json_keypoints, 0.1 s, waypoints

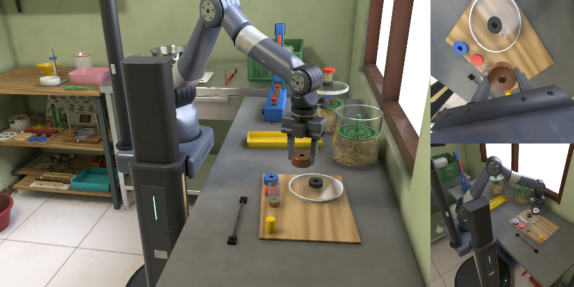R -203 -456 169, 0 0 -100, -32 -95 0, 53. Base. Camera -1236 -492 681, 88 24 -41, 25 -97 -5
{"arm": {"points": [-203.5, -456.3, 289.0, -191.7, -421.6, 169.1, -214.8, -490.7, 168.9]}, "base": [0.0, 0.0, 0.000]}

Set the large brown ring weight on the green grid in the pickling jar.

{"arm": {"points": [-100.8, -510.3, 326.4, -89.8, -479.6, 206.7, -109.1, -539.6, 206.2]}, "base": [0.1, -0.2, 0.001]}
